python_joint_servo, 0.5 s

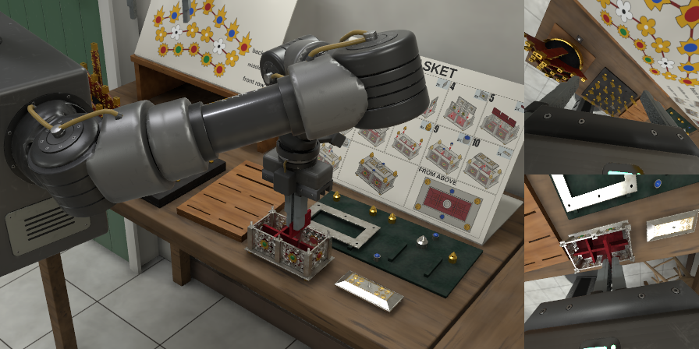R joints 113 38 -115 127 -71 8 -17, 433 -259 100, 0 0 -100, 22 -97 0, 4. L joints 143 26 -143 96 -62 43 -173, 535 318 288, 0 0 -100, 64 -77 0, 110. Torso joints 620. Base. Camera -223 -975 788, 54 66 -52, 78 -63 1
right.servo_j([1.968, 0.671, -2.009, 2.211, -1.243, 0.137, -0.301])
right.gripper.move(0.004)
left.servo_j([2.499, 0.462, -2.499, 1.667, -1.088, 0.758, -3.014])
left.gripper.move(0.110)
torso.move(0.620)
base.move(0.000, 0.000, 0.000)

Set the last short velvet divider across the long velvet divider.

right.servo_j([1.938, 0.667, -2.016, 2.208, -1.234, 0.103, -0.302])
right.gripper.move(0.000)
